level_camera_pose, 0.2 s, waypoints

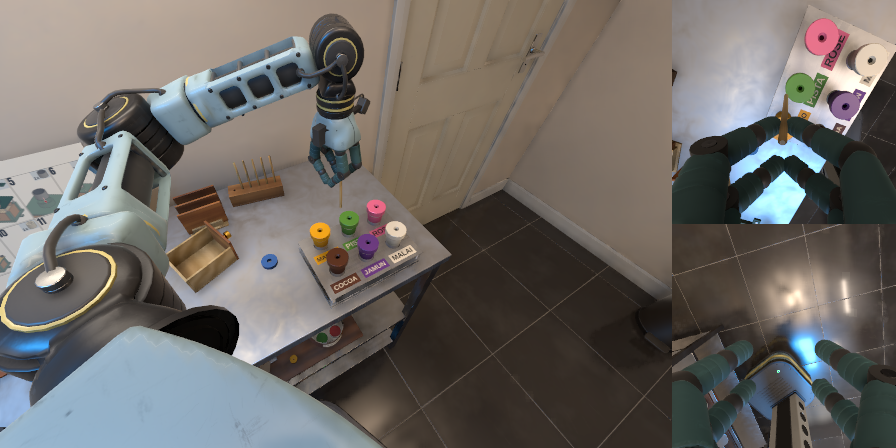R 613 445 4, 1 100 0, 25 -1 -97, 48, tips 19 -32 131, 19 32 132, -19 32 131, -19 -32 131. L -3 347 418, -1 100 1, 77 1 -64, 2, tips 19 9 130, 19 -9 131, -19 -6 130, -19 7 130. Base. Head 36 50. Camera 1421, 0 77 64, 100 0 0
R653611251501600500525499403048t500500500i500500500m500500500r500500500 L499587355499600501577501436002t500500500i500500500m500500500r500500500 B500500500 E500500

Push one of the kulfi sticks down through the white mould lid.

R653611251501600500525500403048 L516583349500600500576500436000t500497499i500505498m500504498r500496498
